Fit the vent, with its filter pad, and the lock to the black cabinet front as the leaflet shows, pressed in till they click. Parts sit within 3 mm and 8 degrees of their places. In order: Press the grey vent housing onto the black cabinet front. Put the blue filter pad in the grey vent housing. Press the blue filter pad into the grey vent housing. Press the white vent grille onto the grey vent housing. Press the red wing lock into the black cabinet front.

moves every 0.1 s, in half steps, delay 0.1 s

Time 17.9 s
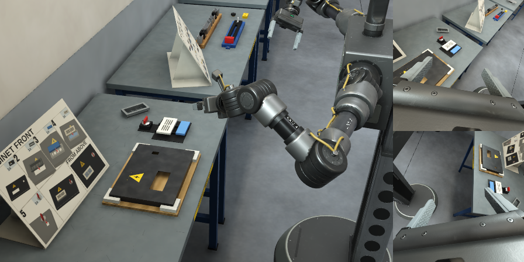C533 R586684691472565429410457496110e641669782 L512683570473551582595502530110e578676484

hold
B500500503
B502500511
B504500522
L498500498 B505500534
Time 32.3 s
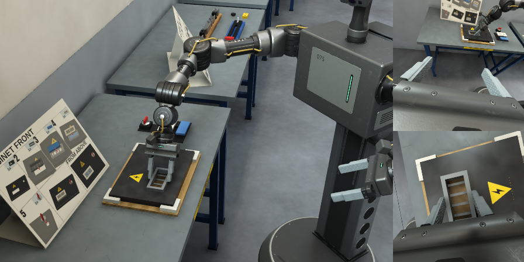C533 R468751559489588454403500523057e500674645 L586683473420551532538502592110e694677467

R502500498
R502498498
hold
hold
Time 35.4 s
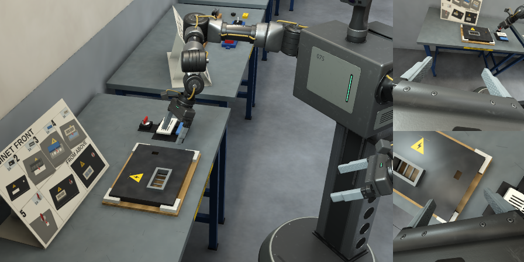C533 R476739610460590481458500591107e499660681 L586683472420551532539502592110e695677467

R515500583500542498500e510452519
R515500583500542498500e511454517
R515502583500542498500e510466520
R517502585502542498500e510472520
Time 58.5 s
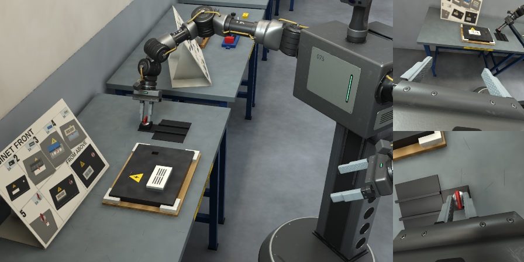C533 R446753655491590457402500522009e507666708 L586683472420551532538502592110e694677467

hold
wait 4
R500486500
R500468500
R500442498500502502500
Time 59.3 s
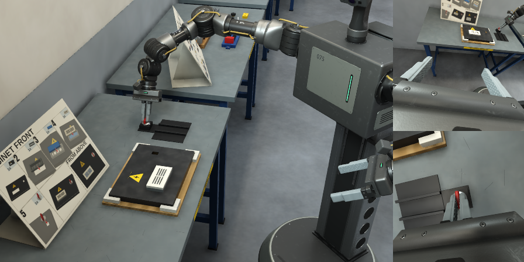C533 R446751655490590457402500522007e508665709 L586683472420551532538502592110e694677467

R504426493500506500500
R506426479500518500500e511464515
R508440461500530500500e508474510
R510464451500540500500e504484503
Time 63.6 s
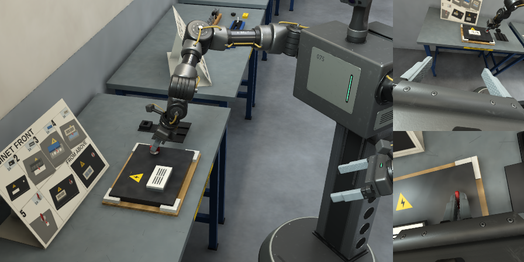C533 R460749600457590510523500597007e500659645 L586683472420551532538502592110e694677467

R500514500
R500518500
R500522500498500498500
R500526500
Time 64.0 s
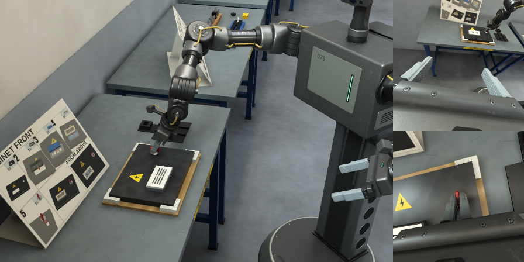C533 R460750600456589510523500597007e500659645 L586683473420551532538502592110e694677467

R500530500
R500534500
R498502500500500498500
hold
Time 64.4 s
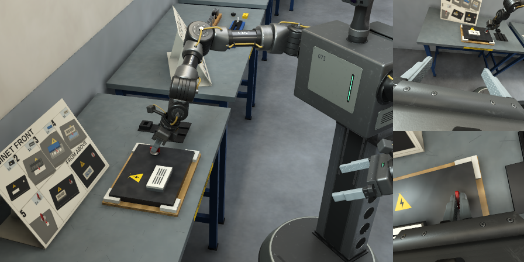C533 R460750600456589510523500597007e500660645 L587683473420551532538502592110e695677467

hold
hold
hold
hold
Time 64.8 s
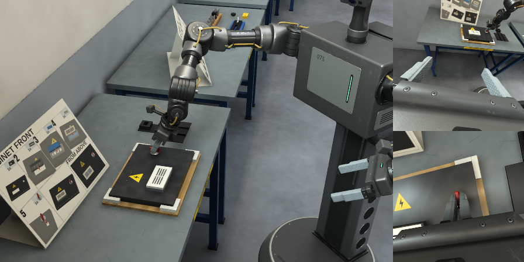C533 R459750600456589510523500597007e500659645 L586683472420551532538502592110e694677467

R500500500
R502498500
R502496500
R502496498498500498500
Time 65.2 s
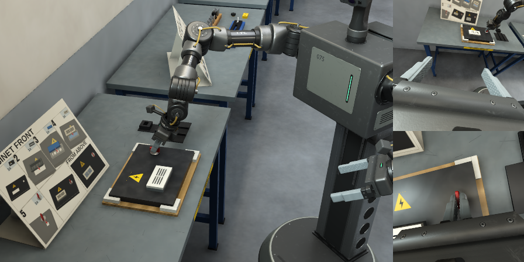C533 R459750600456589510523500597007e500659645 L586683472420551532538502592110e694677467

hold
hold
R500498500498500498517
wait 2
R502500500
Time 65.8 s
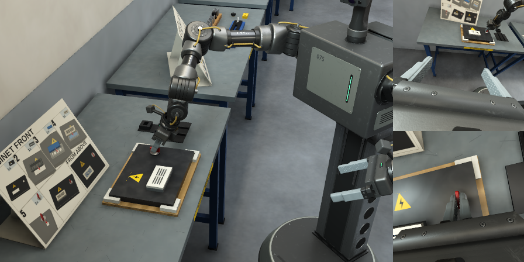C533 R459749600457590510523500597020e500659645 L586683472420551532538502592110e694677467

hold
hold
hold
hold
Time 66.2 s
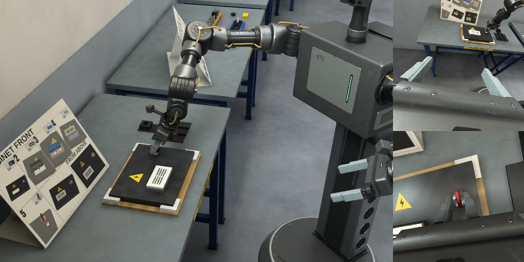C533 R460750600457590510523500597024e500659645 L586683472420551532538502592110e694677467

R500488500
R500472500500500500506
R502446500
R505428503502500502540
R516412510503500505540e513426507
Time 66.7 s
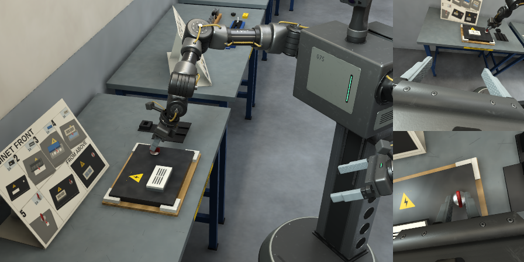C533 R460743600457590510523500597037e500654647 L586683472420551532538502592110e694677467

R529410516502500509500e521406508
R539416520502500509500e525404509
R540428523504500509500e525418507
R533446519503500507500e522438503
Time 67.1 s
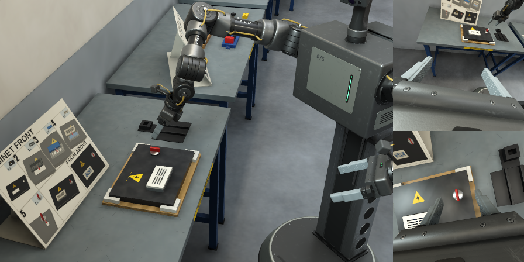C533 R465726603452587511523500597070e505637649 L586683472420551532539502592110e694677467

R519468514503502505500e516460499
R509486506e511478498
hold
R500500500500500500500
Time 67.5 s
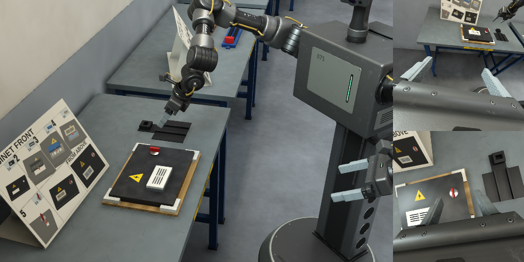C533 R469720605450586512523500597070e507631648 L586683472420551532538502592110e694677467

hold
hold
hold
hold
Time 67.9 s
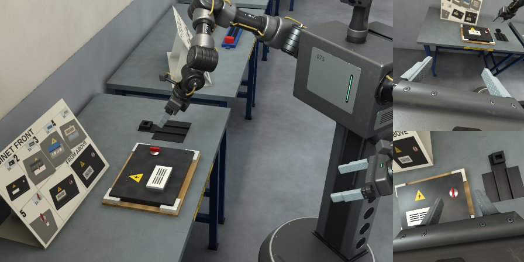C533 R469721605450586512523500597070e507631649 L586683472420551532538502592110e694677467

hold
hold
hold
hold
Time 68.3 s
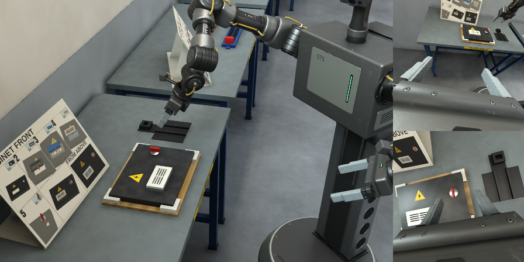C533 R469721605450586512523500597070e507631649 L586683472420551532538502592110e694677467

hold
hold
hold
hold
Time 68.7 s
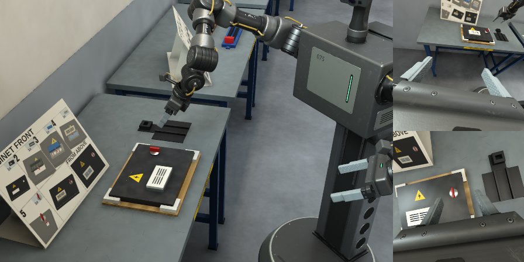C533 R469721605450586512523500597070e507631649 L586683472420551532538502592110e694677467

done
